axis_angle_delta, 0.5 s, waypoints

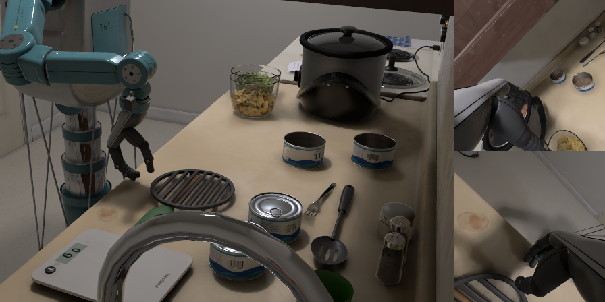R 472 -495 36, 51 0 -86, -86 0 -51, 29, tips 15 25 124, 21 69 125, 4 69 125. L 570 -1 380, 0 0 -100, -100 0 0, 96, tips 15 12 123, 21 -106 124, 4 -106 125. Camera 987 -1479 573, -28 87 -40, 94 33 4

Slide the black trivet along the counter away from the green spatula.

right position: 0.2 -0.1 2.5; rotation: 0.01 0.07 -1.00 24.8; gripper: 6.9; thumb: 0.0 -2.2 0.0; index: 0.0 2.2 0.0; middle: 0.0 2.2 0.0
left position: 0.0 0.0 0.1
